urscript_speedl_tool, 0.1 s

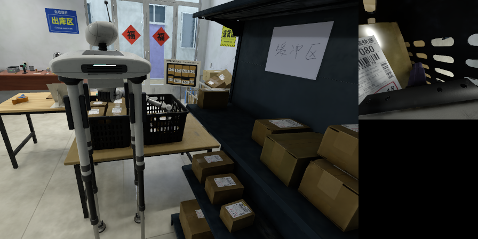R -31 769 1528, 18 79 -59, 24 -62 -75, 0. Base. Camera 901, 2 39 92, 100 -5 0

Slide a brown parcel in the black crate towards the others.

speedl(in_tool([0.005, -0.046, -0.021, 0.00, 0.00, 0.00]), a=5)
rq_move(255)
set_base([0.000, 0.000, 0.00])
